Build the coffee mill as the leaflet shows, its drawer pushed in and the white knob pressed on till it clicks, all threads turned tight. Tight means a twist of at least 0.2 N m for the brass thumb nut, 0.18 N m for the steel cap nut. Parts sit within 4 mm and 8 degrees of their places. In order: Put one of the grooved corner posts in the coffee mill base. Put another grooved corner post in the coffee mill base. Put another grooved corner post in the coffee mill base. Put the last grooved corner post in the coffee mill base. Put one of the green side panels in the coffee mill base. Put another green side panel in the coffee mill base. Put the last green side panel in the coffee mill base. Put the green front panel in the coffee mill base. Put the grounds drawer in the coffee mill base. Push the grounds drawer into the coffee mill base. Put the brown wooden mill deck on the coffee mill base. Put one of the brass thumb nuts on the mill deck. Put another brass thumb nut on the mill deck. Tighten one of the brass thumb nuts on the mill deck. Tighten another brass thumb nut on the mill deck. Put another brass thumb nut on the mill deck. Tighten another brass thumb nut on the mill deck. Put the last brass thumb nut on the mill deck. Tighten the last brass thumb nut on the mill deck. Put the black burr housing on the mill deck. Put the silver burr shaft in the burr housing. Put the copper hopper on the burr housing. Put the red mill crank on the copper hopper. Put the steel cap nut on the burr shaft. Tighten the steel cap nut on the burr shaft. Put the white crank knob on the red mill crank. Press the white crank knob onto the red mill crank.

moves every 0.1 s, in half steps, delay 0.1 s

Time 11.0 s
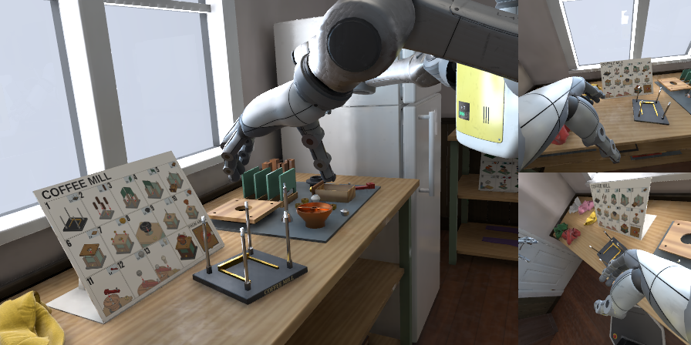C513 R547519538539536415421560489039t514523634i526578636m506578635r489544571e590515653 L507530400508586551594510468104t509510633i525388635m506387635r489387631e610516354

R475410532425544437500e572524522
R454412554424548434500e574520519
R436420577423552432500e575514517
R419434601422556428500e577510516
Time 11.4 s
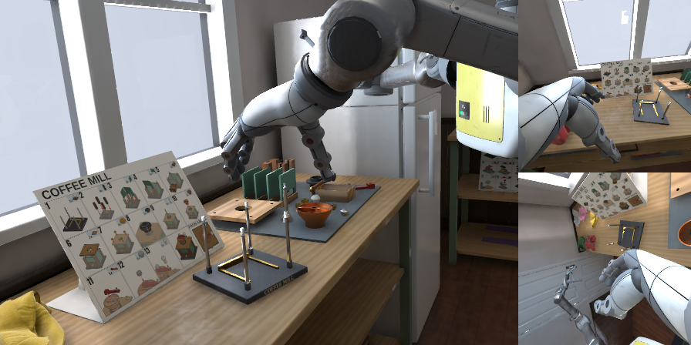C513 R539498546510473404449581472039t514523634i526578636m506578635r489544571e605518658 L507530401508586551594510468104t509510633i525388635m506387635r489387631e610516354

R411450615421556428500e570510512
R413472615423552436500e553518506
R420496602429544445500e531530500
R426524588436538449500e517540495
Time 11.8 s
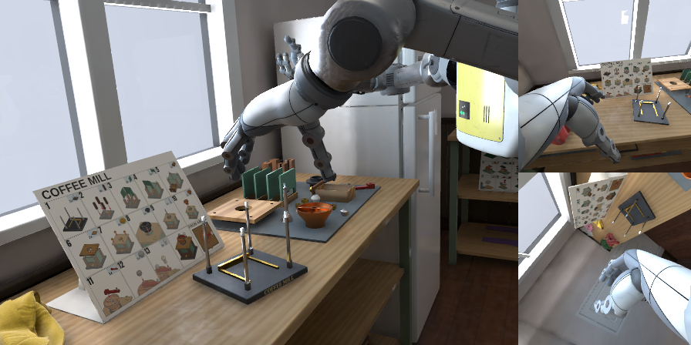C513 R518487570454437438473577442039t514523634i526578636m506578635r489544571e620519661 L507530401508586551594510468104t509510633i525388635m506387635r489387631e610516354

R432554578444536447500e511542493
R439580574448534439500e512542492
R450598576446530432500
R461604577442526424500
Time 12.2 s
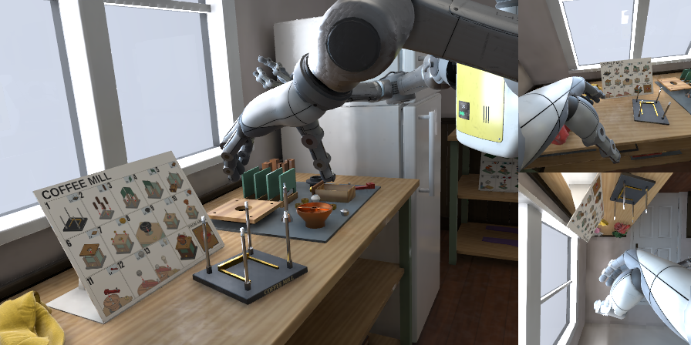C513 R502500589418447478484557419039t514523634i526578636m506578635r489544571e624526660 L507530401508586551594510468104t509510633i525388635m506387635r489387631e610516354

R472602580437526420500e514514498
R485594576432526419500e512508499
R504592569432524419500e515500500
R525586568439528419500e521494502
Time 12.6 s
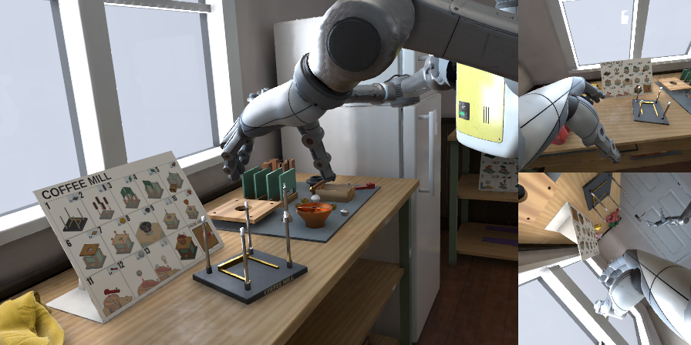C513 R496524607400500509491520402039t514523634i526578636m506578635r489544571e627529659 L507530401508586551594510468104t509510633i525388635m506387635r489387631e610516354

R545578569447530419500e526488503
R565564565457530418500e526478505
R582548557465526423500e526472505
R591532544470524427500e524468506
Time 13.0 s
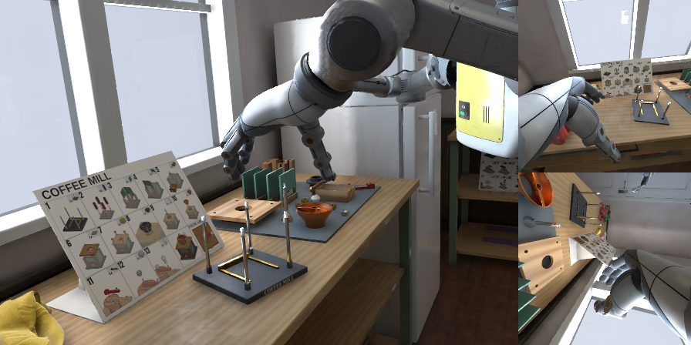C513 R507543621422560517474493404039t514523634i526578636m506578635r489544571e634526660 L507530401508586551594510468104t509510633i525388635m506387635r489387631e610516354

R593518531474520435500e524464506
R592506519477516440500e520466505 L502498499
R588496509481512445500e514466505
R582490503484508450500e509470504
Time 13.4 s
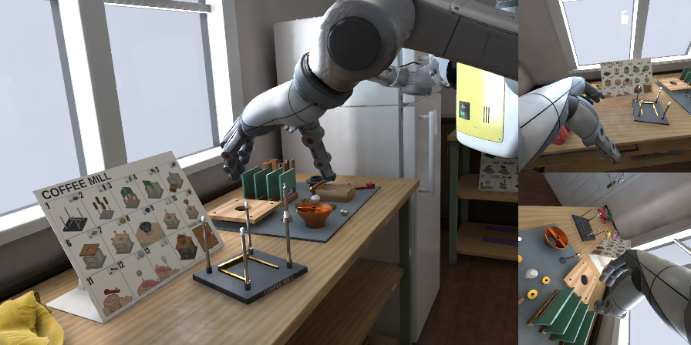C513 R528548627460591511457491410039t514523634i526578636m506578635r489544571e640521661 L507530401508586551594510468104t509510633i525388635m506387635r489387631e610516354

R575486501489504458500
R566482499490504463500
R557484497492502469500
R545484496494500477500
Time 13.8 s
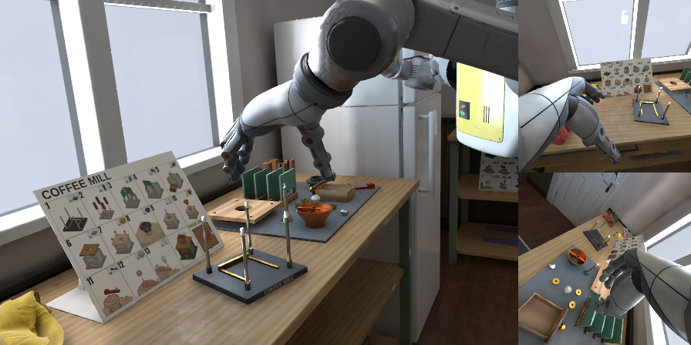C513 R545546626488599503452497413039t514523634i526578636m506578635r489544571e644516661 L507530401508586551594510468104t509510633i525388635m506387635r489387631e609516354

R532488497495500483500
R523490500497500488500
hold
R504498501
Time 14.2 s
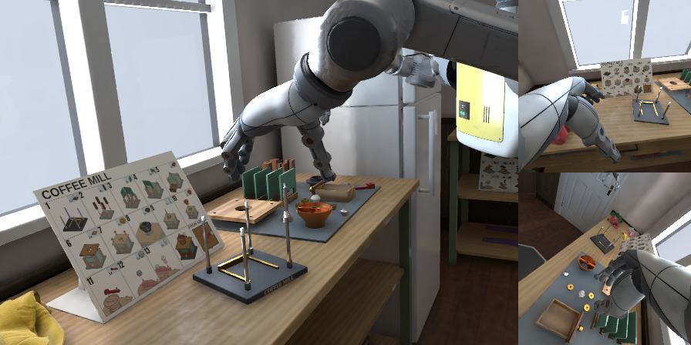C513 R552544626499600500452500413039t514523634i526578636m506578635r489544571e645514661 L507530401508586551594510468104t509510633i525388635m506387635r489387631e609516354

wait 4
R503498497
hold
hold
hold
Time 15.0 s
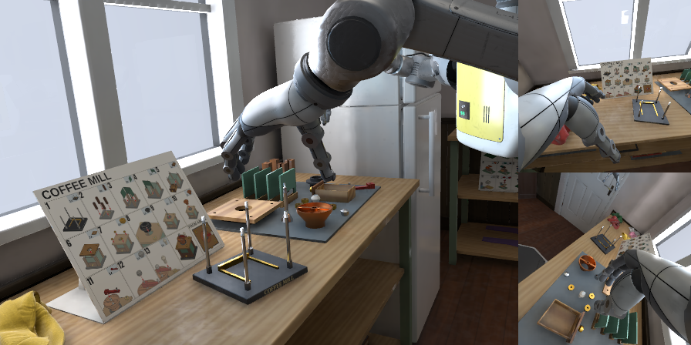C513 R552544625500600500452500412039t514523634i526578636m506578635r489544571e645514662 L507530401508586551594510468104t509510633i525388635m506387635r489387631e609516354

R487508514499502498500
R471520531
R454532546
R444540554
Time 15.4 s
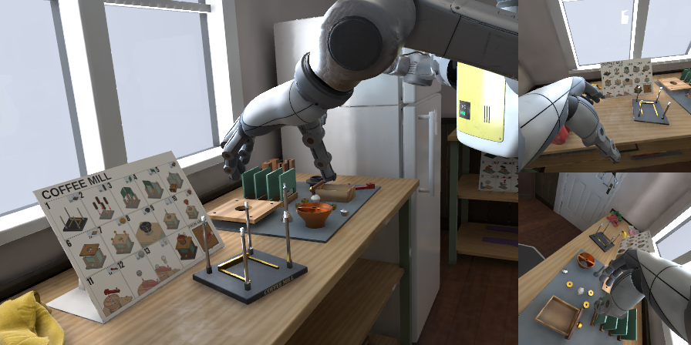C513 R547547629501600499451500413039t514523634i526578636m506578635r489544571e642512662 L507530401508586551594510468104t509510633i525388635m506387635r489387631e610516354

R440544560e445478503
R436544561502500501500e438490500
R436542563 Le494502502
R436542563
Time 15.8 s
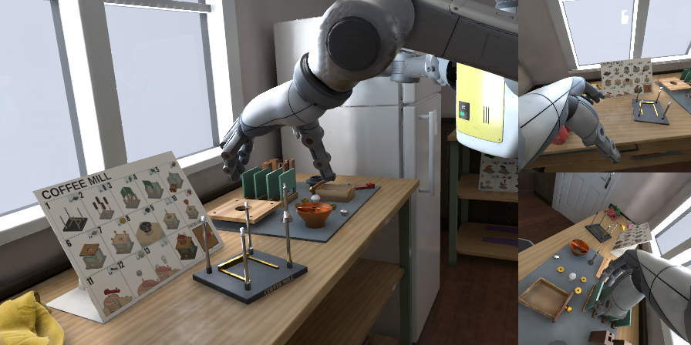C513 R534556642501600499451500413039t514523634i526578636m506578635r489544571e631509662 L507530401508586551594510468104t509510633i525388635m506387635r489387631e609516354

R436546563
R436544561
R435546559
R435544559
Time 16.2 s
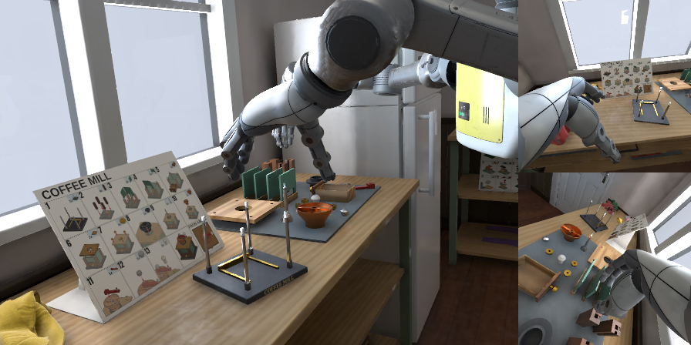C513 R520566656501600499451500413039t514523634i526578636m506578635r489544571e615519660 L507530401508586551594510468104t509510633i525388635m506387635r489387631e609517354

R435542559
R438540556
R450534545
R463524533
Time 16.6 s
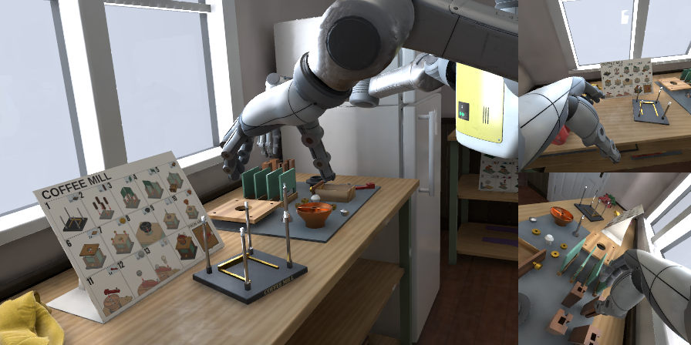C513 R506576669501600498451499413039t514523634i526578636m506578635r489544571e593525652 L507530401508586551594510468104t509510633i525388635m506387635r489387631e610517354

R481510515
hold
R502498499
hold
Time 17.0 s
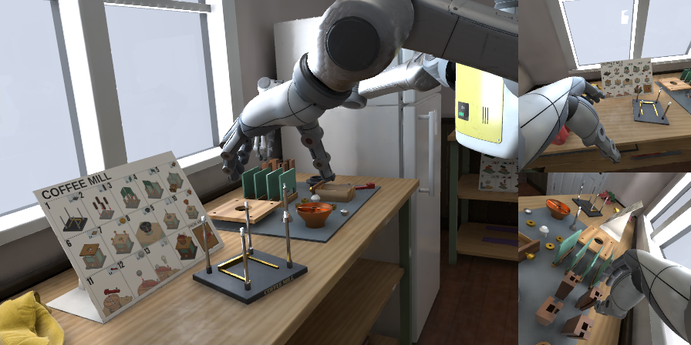C513 R502578672501600500451500413039t514523634i526578636m506578635r489544571e582524647 L507530401508586551594510468104t509510633i525388635m506387635r489387631e610516354

hold
R501498498
hold
R503506497
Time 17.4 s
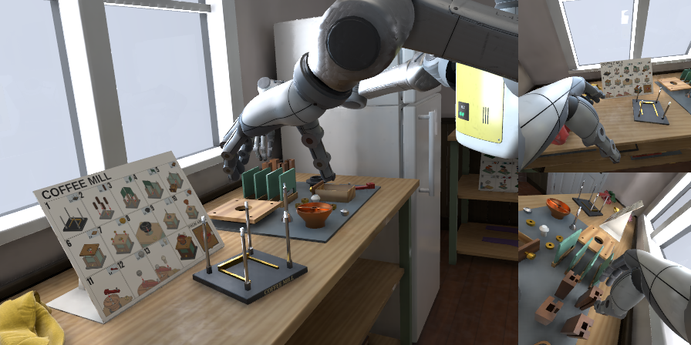C513 R502579672501600500451500413039t514523634i526578636m506578635r489544571e581524647 L507530401508586551594510468104t509510633i525388635m506387635r489387631e610517354

R503524497
R501538498501498502500
R499542498
R501530498
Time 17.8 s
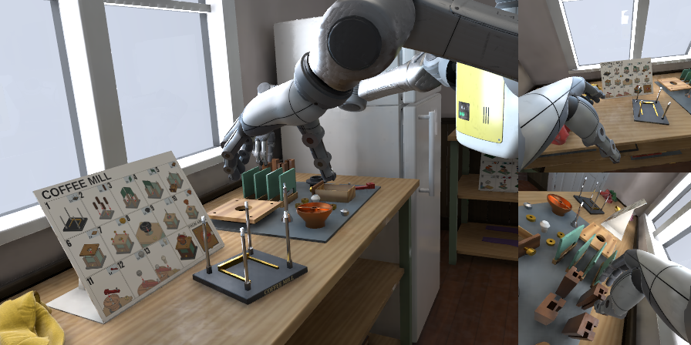C513 R502585672500600500452500412039t514523634i526578636m506578635r489544571e580527645 L507530401508586551594510468104t509510633i525388635m506387635r489387631e610517354

hold
hold
R504496499
hold
